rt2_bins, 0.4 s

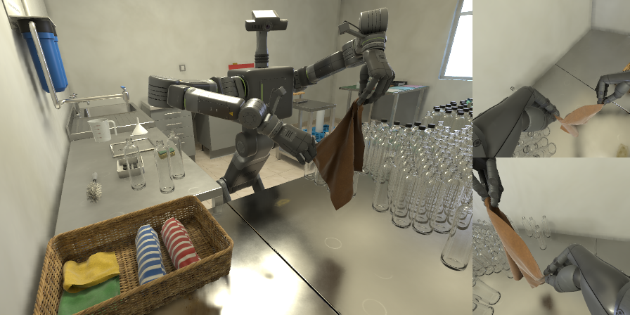R 477 -212 316, -3 70 -71, 100 2 -2, 0, tips 13 41 125, 22 50 126, 2 46 125, -13 47 121, -27 49 109. L 534 -73 465, -26 -7 -96, -90 38 22, 0, tips 15 -49 123, 24 -53 127, 4 -50 125, -12 -47 122, -28 -48 109. Base. Camera 944 -806 604, -77 52 -38, 57 82 -4

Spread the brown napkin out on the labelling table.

0 132 102 146 97 128 122 255 128 128 128 128 128 128 128 128 128 128 128 128 128 128 128 132 130 112 132 112 128 255 128 128 128 128 128 128 128 128 128 128 128 128 128 128 128 128 128 128
